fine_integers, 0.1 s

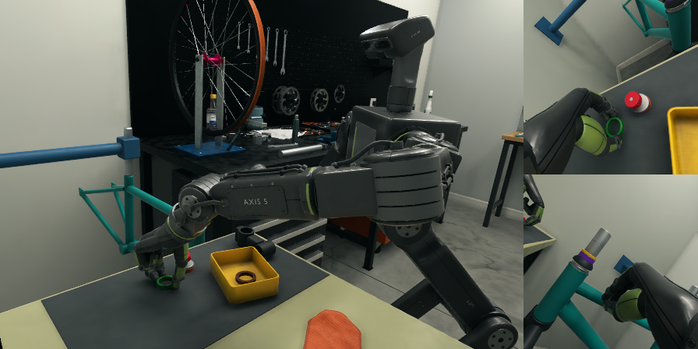R 526 -92 18, 62 36 -70, 61 33 72, 0, tips 14 41 124, 21 51 126, 4 50 125, -12 51 122, -28 53 109. L 547 285 15, 0 0 -100, -82 57 0, 29, tips 15 -24 125, 24 -67 125, 6 -68 125, -10 -41 59, -21 -40 53. Base. Camera 414 896 414, -6 -96 -28, -100 4 6
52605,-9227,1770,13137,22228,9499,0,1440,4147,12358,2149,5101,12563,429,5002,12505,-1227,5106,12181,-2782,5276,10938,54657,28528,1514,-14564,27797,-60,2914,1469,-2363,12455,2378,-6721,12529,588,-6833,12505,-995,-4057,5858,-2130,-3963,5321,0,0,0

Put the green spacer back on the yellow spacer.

52634,-9219,1753,13143,22226,9514,0,1455,4357,12295,2071,4811,12457,435,4935,12472,-1227,5125,12180,-2758,5352,10938,54682,28590,2660,-14549,27782,-101,1422,1570,-3328,12268,2360,-6352,12450,585,-6365,12344,-1016,-4142,5708,-2116,-4039,5232,-16,-8,2
